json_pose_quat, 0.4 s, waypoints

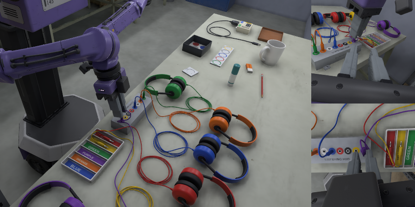R 567 -300 820, 24 3 -97, 8 -100 -1, 14. L 456 -204 844, 64 -76 -14, -77 -64 -1, 24. Camera 842 -761 1327, -26 71 -66, 91 41 9
{"right": {"position": [0.567, -0.300, 0.820], "rotation": [0.010, -0.992, -0.037, -0.121], "gripper": 0.014}, "left": {"position": [0.456, -0.204, 0.844], "rotation": [0.275, 0.684, -0.321, 0.594], "gripper": 0.024}}

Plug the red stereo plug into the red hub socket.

{"right": {"position": [0.542, -0.337, 0.842], "rotation": [0.010, -0.992, -0.036, -0.121], "gripper": 0.020}, "left": {"position": [0.456, -0.205, 0.845], "rotation": [0.277, 0.683, -0.325, 0.592]}}
